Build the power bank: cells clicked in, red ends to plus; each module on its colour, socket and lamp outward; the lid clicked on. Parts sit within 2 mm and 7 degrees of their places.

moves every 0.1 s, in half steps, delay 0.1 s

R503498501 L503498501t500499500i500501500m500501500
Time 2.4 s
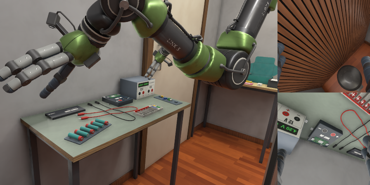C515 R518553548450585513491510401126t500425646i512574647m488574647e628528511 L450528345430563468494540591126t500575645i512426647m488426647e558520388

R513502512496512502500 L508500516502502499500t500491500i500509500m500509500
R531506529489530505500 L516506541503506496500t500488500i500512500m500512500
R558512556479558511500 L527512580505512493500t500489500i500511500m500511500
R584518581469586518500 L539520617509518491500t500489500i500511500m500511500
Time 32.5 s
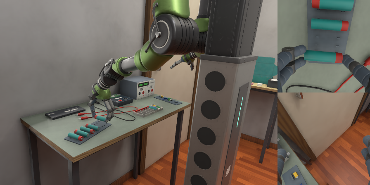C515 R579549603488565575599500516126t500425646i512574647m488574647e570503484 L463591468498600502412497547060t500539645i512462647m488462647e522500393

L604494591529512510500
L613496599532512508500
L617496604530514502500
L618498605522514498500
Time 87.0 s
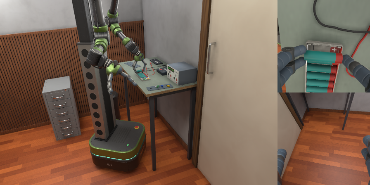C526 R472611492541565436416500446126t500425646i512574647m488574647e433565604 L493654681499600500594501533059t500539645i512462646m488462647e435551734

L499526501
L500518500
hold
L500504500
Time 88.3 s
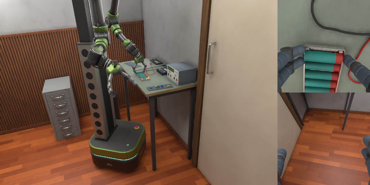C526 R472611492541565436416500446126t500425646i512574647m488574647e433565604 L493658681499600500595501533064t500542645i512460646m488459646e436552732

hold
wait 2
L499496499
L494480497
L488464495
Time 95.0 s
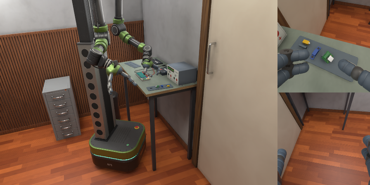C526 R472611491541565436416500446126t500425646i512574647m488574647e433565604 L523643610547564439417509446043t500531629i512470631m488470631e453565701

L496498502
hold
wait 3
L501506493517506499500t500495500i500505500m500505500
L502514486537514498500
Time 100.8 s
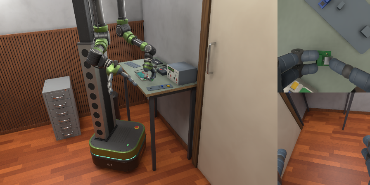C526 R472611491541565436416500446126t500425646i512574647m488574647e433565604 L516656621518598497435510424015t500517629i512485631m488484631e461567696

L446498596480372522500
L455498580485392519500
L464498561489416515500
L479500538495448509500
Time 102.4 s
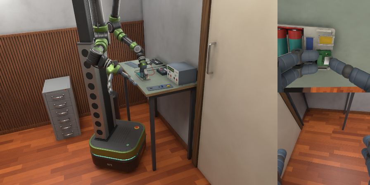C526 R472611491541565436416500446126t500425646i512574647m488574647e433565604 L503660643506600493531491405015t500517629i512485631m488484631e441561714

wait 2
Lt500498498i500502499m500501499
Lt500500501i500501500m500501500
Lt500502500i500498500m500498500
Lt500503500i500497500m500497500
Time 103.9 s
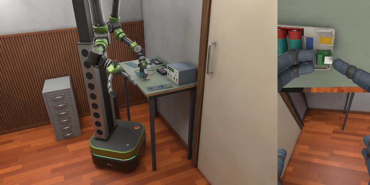C526 R472611491541565436416500446126t500425646i512574647m488574647e433565604 L503660643506600493531491405026t500522630i512479631m488479631e441561714

L567464563508546494500t500498499i500502499m500501499
L587474586509562490500t500498500i500502500m500502500
L598478601511574485500t500498499i500502499
L596480618515582481500t500496498i500503499m500503499
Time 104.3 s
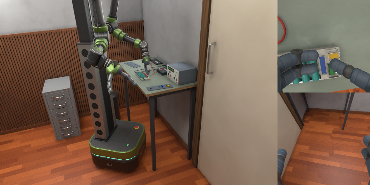C526 R472611492541564436416500446126t500425646i512574647m488574647e433565604 L513654653508600496506495400016t500517629i512484631m488484630e436561705

L588480633519588476500t500499500i500501500m500501500
L568478649528592472500
L547476660537594471500
L520476666545592476500
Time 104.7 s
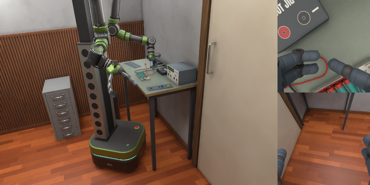C526 R473611491541565436416500446126t500425646i512574647m488574647e433565604 L527650674521598499460508409013t500516629i512486630m488485630e442564691

L499476669552586484500
L478476668551580500500
L464476666548572516500
L451474666541566529500
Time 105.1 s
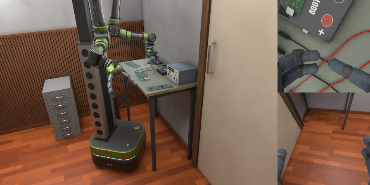C526 R472611492541565436416500446126t500425646i512574647m488574647e433565604 L529647697531595509429530436013t500516629i512485630m488485630e443564685

L439476661532558537500
L428476655523554540500
L423478646516548536500
L426482622513540528500
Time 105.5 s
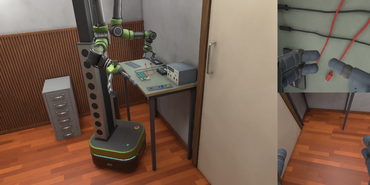C526 R472611491541565436416500446126t500425646i512574647m488574647e433565604 L519643725519597517407523473013t500516629i512485630m488485630e449565682

L439486595510530519500
L457492560508520512500
hold
hold
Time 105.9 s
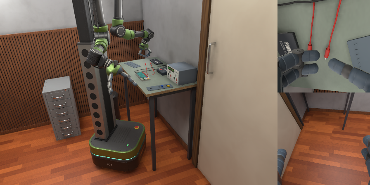C526 R472611492541565436416500446126t500425646i512574647m488574647e433565604 L509641740512598518402514489013t500516629i512485630m488485630e453566681

hold
hold
hold
B500499500
L499498501 B501493500
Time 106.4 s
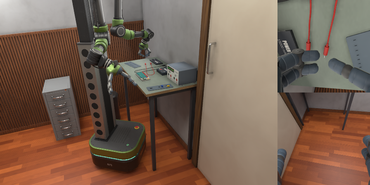C526 R472611492541565436416500446126t500425646i512574647m488574647e433565604 L509641741511597519401513491013t500516629i512485630m488485630e453566680

B501484500
B502473500
B503464500
B504456500
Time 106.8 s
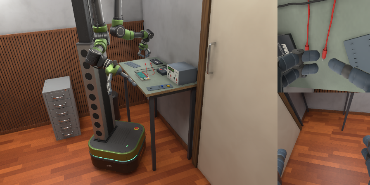C526 R472610489541564435416499446126t500425646i512574647m488574647e432565598 L508641738511598519401513491013t500516629i512485630m488485630e451566675

B504450499
B504444499
B505439500
B505436500
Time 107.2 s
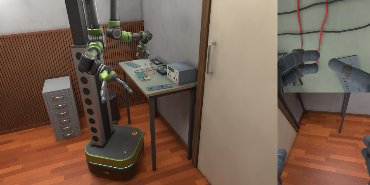C526 R467611468541565435416500446126t500425646i512574647m488574647e427565578 L504641718512597519401513491013t500516629i512485630m488485630e447565654

B505434500
B505432499
B505432500
B505434500
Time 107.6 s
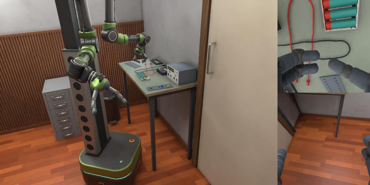C526 R460611439541564435416500446126t500425646i512574647m488574647e421565551 L497641688511597519401513491013t500516629i512485630m488485630e441566627

B505438500
B505442499
B504448499
B504455500
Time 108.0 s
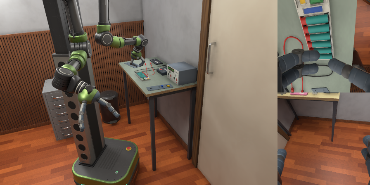C526 R454611412541565436416500446126t500425646i512574647m488574647e415565525 L491640661512597520401514491013t500516629i512485630m488485630e435566601

B503463500
B503471500
B502479500
B501489500
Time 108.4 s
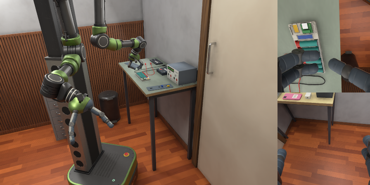C526 R450611396541565436416500446126t500425646i512574647m488574647e412565509 L487640645512597520401514491013t500516629i512485630m488485630e432566585

B503495500
B510496500
B522491500
B534485499
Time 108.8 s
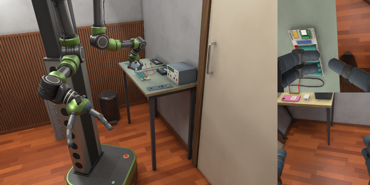C526 R450611393541564435416500446126t500425646i512574647m488574647e412565505 L487641642512597519401514491013t500516629i512485630m488485630e432566581

B545480499
B552477499
B557475500
B559475499
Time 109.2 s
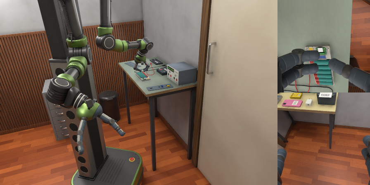C526 R465611380541564435415500447126t500425646i512574647m488574647e426565492 L503641629512597519401514491013t500516629i512485630m488485630e446566569

B559475499
B555477499
B549479500
B541482500
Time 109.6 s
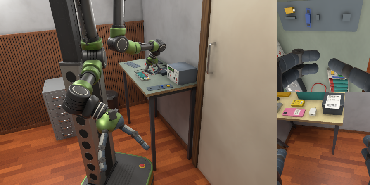C526 R485611362540565435415500447126t500425646i512574647m488574647e447565475 L523641611511597519401513491013t500516629i512485630m488485630e467566552

B532486500
B521491499
hold
hold
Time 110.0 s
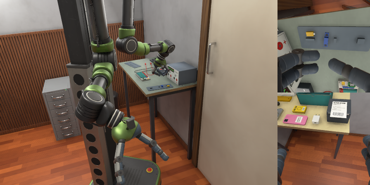C526 R497612352540565435415500447126t500425646i512574647m488574647e458565465 L535641601511597520401513492013t500516629i512485630m488485630e478565541

hold
hold
hold
hold
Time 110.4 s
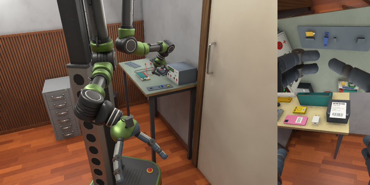C526 R496610353540564435415500447126t500425646i512574647m488574647e458565465 L534641602512597519401514491013t500516629i512485630m488485630e479565541

hold
hold
hold
hold
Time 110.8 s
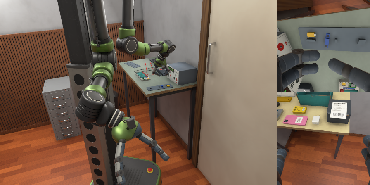C526 R497611352540565435415500447126t500425646i512574647m488574647e458565465 L535641601512597519401513492013t500516629i512485630m488485630e479566541

L499522507492500506500
L502544510484500512500
L505568515477500520500
L505578518475500523500
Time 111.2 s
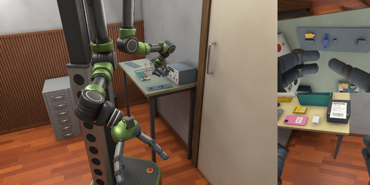C526 R496611352540564435415500447126t500425646i512574647m488574647e458565465 L535643602509598516401511491013t500516629i512485630m488485630e481566543

L505582518475502523500
L504578517479502518500
L502564510485500511500
L499550504492500506500
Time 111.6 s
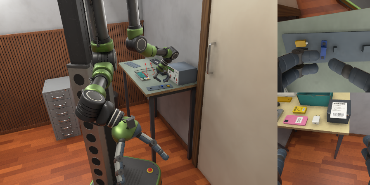C526 R497611352540565435415500447126t500425646i512574647m488574647e458565465 L536656604497600503400498491013t500516629i512485630m488485630e494567553

L497530500
hold
hold
hold
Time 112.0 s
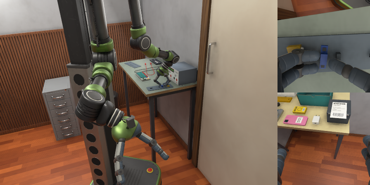C526 R497611352540565435415500447126t500425646i512574647m488574647e458565465 L536663604495600499401495491013t500516629i512485630m488485630e499567557

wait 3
L498500499
hold
hold
Lt500495500i500505500m500505500
hold
Li500505500
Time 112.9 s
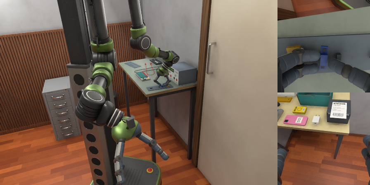C526 R497611352540565435415500447126t500425646i512574647m488574647e458565465 L536663604495600499401495491012t500515629i512486631m488486630e499567557

Lt500495500i500505500m500505500
Lt500495500i500505500m500505500
Lt500500499i500501500m500500499
Lt500499498i500502498m500501498
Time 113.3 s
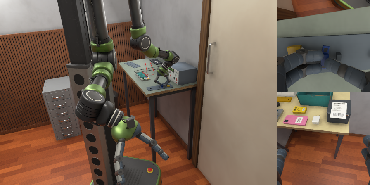C526 R497611352540565435415500447126t500425646i512574647m488574647e458565465 L536662604495600499401495491002t500510630i512491632m488490631e499567557

Lt500497497i500503497m500502497
Lt500497498m500502499
hold
hold
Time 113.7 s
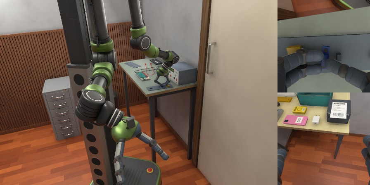C526 R497611352540565435415500447126t500425646i512574647m488574647e458565465 L536663604495600499401495491002t500510628i512491631m488491630e499567557

L496478505500504500500
L489462512500510500500
L471460539498532499500
L451472568498558499500
L427484598497584497500
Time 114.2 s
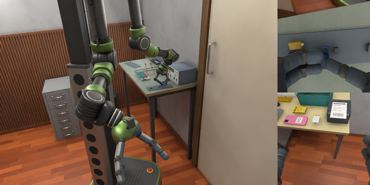C526 R497611352540565435415500447126t500425646i512574647m488574647e458565465 L535659606495600499400495497002t500510628i512491630m488491630e497567555

L414490619498600499500
L402492630498610499500
L401494634501614498500
L401494634503614500500
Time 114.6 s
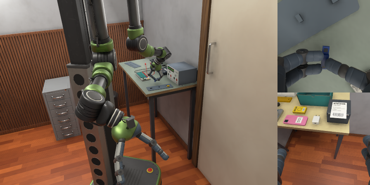C526 R497611352540565435415500447126t500425646i512574647m488574647e458565465 L525657620497600499407497537002t500510628i512491630m488491630e493567553

L406494625503610500500
L419494607504592501500
L436494585504572501500
L458496554504544501500
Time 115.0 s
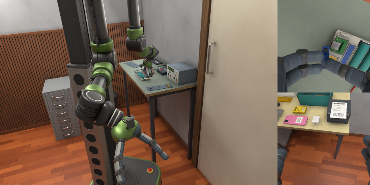C526 R496611352540565435415500447126t500425646i512574647m488574647e458565465 L509656642498600499450500586002t500510628i512491630m488491630e493567553

L479498530504524501500
L492498512
hold
L497498500503500500500
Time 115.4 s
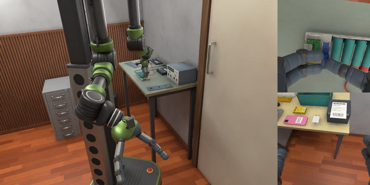C526 R496611352540564435415500447126t500425646i512574647m488574647e458565465 L504656649498600501467498594002t500510628i512491630m488491630e493567554

hold
hold
L500510500
L500522500500502497500t500497499i500502499m500503498
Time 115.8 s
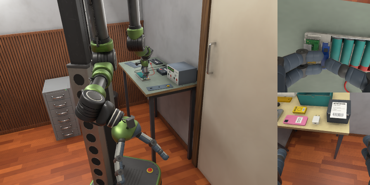C526 R496611352540565435415500447126t500425646i512574647m488574647e458565465 L504656649498600503467497594002t500510628i512491630m488491630e493567554

L502528501
L500526500
hold
hold
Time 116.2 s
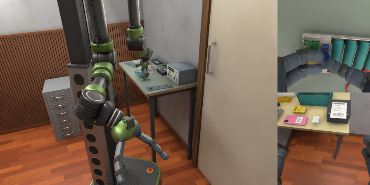C526 R496611352540565435415500447126t500425646i512574647m488574647e458565465 L504659649499600502468497595002t500510629i512491630m488491630e493567555

hold
hold
Lm500502499
Lt500499500i500501500m500501500
Lt500501500i500499500m500499500
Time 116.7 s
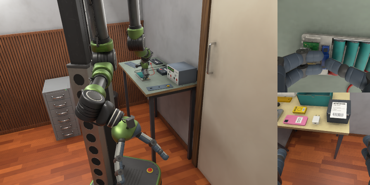C526 R496611352540565435415500447126t500425646i512574647m488574647e458565465 L504660649499600502468497595002t500510629i512491630m488491630e493567556

Lt500503500i500498500m500498500
Lt500504500i500496500m500496500
Lt500504500i500496500
Lm500497501
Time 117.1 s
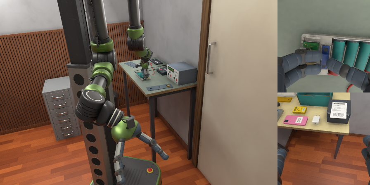C526 R496611352540564435415500447126t500425646i512574647m488574647e458565465 L504660649499600502468497595007t500513629i512489630m488489630e493567556

Li500498500
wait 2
L507480492t500501500i500498500m500498500
L518462479
L548462446502502501500i500499500
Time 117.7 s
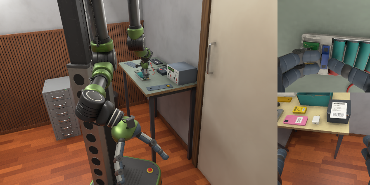C526 R496611352540565435415500447126t500425646i512574647m488574647e458565465 L504660649499600502468497595011t500515629i512486631m488487630e493567556

L577476413503504500500
L599490387504504498500
L611498374504506498500
L616500368
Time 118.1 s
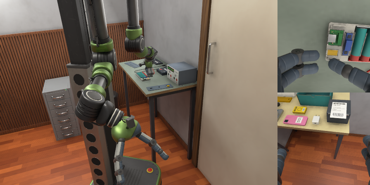C526 R496611352540564435415500447126t500425646i512574647m488574647e458565465 L512655641498600503469496595013t500516629i512485631m488485630e490567546

L618502366501506498500
L618502369
L614504374500504500500
L598504392497504500500
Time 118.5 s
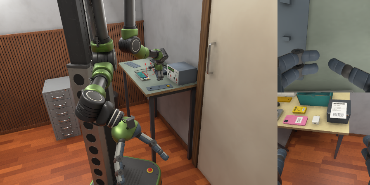C526 R497611352540565435415500447126t500425646i512574647m488574647e458565465 L530655620499600506472494596013t500516629i512485631m488485630e483566542

L575502414
L548502446497502500500
hold
hold
